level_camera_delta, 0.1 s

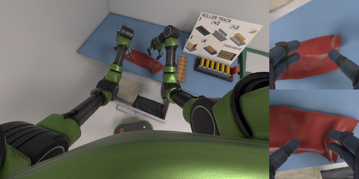R 157 631 580, 1 100 1, 88 0 -47, 47, tips 0 -33 146, 12 31 147, -12 31 147. L -69 626 597, 10 99 3, -60 3 80, 46, tips 0 32 146, 12 -31 147, -12 -31 147. Base. Head -9 66. Camera 1523, 0 91 41, 100 0 0

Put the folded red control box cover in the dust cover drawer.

R486505531500497500501t500500500i500501500m500500500 L511503496496492499501t500500500i500499500m500500500 B500500500
